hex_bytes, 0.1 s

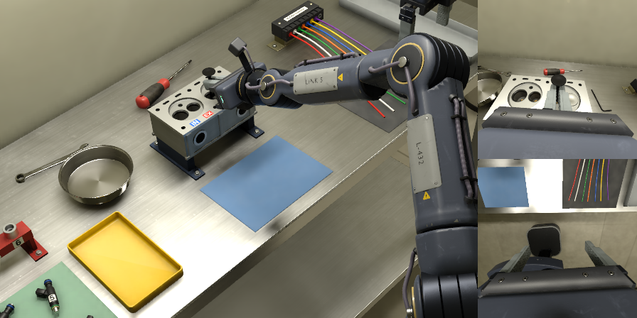R 279 753 1069, 0 100 0, 67 0 74, 110. L -112 907 1156, -63 42 65, 72 1 69, 5. Base. Camera 1050, -4 70 72, 100 6 0

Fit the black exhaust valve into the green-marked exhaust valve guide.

8008008008008008000007E980080B800800800FFF800800800
